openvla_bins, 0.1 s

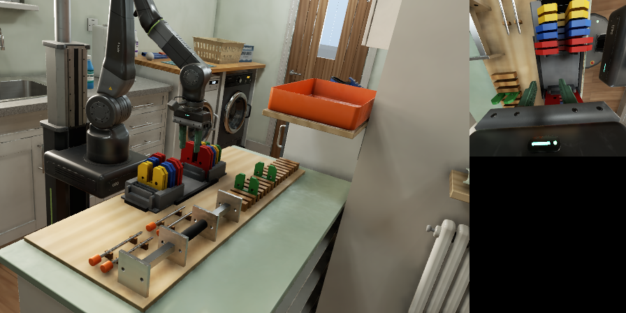R -145 -32 1189, -11 94 33, -87 -25 43, 45. Base. Camera 573, 14 -93 -35

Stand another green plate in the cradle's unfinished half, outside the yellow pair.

143 126 139 127 129 126 104 128 128 128
